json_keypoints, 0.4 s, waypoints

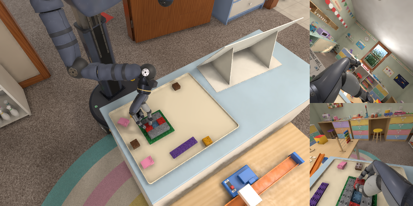R 570 -224 857, 64 -11 -76, -29 -95 -10, 7, tips 15 30 124, 16 59 126, 7 45 64, -10 42 57, -21 42 52. L 484 211 1284, 52 -86 -1, -84 -51 -18, 96, tips 15 12 123, 21 -106 124, 4 -106 125, -13 -107 122, -28 -104 102. Camera 906 -481 1662, -40 38 -84, 72 70 -3
{"right": {"points": [493.5, -211.1, 948.9, 574.0, -211.2, 858.8, 566.3, -237.1, 856.0], "thumb": [15.3, 29.9, 124.2], "index": [15.6, 59.1, 125.8], "middle": [6.6, 45.1, 63.7], "ring": [-9.8, 42.3, 56.9], "little": [-21.5, 41.7, 51.6]}, "left": {"points": [422.1, 314.0, 1285.7, 435.2, 181.9, 1273.4, 532.9, 240.6, 1294.7], "thumb": [15.0, 12.0, 123.1], "index": [21.1, -105.6, 124.2], "middle": [4.0, -106.2, 125.3], "ring": [-12.6, -106.9, 121.5], "little": [-28.1, -104.4, 102.2]}}

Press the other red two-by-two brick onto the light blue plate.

{"right": {"points": [497.2, -196.1, 937.4, 574.4, -209.3, 846.0, 568.5, -228.4, 846.0], "thumb": [15.9, 36.7, 122.4], "index": [16.7, 51.8, 123.6], "middle": [6.5, 45.2, 64.0], "ring": [-9.9, 42.2, 56.8], "little": [-21.9, 41.1, 51.1]}, "left": {"points": [422.9, 314.9, 1285.2, 436.0, 182.9, 1273.0, 533.8, 241.5, 1294.2]}}
